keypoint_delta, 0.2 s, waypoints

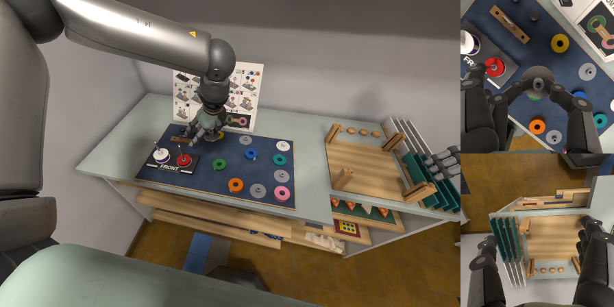R 576 356 232, 0 100 0, -98 0 20, 126, tips 0 -75 145, 23 74 147, 0 74 147, -23 74 147. L -73 439 471, -15 94 32, 90 -1 44, 13, tips 0 18 145, 23 -82 143, 0 -12 146, -23 -84 143. Base. Head 12 50. Camera 595, 0 77 64, 100 0 0

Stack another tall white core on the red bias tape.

R500500500500499500500500500 L453495485484501491507501500t500490496i500503501m500515493r500495496 B500500500 E500500
